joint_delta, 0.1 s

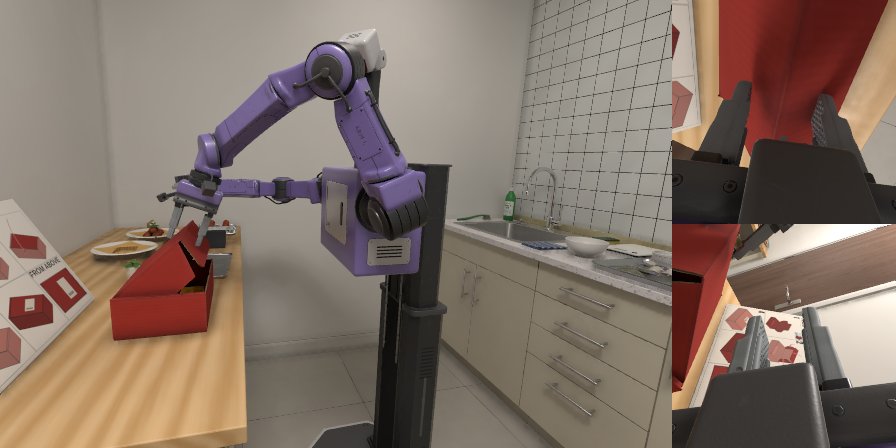R joints 77 69 105 94 13 -71 -150, 536 -190 271, 9 100 -1, 12 0 99, 31. L joints 156 3 38 105 -24 -54 -18, 497 34 196, 34 0 -94, -94 0 -34, 52. Torso joints 707. Base. Camera 387 890 379, -28 -94 -18, -96 28 3

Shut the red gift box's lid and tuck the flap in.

R500499500498500500500500 L549447478587416637552499 B500500500
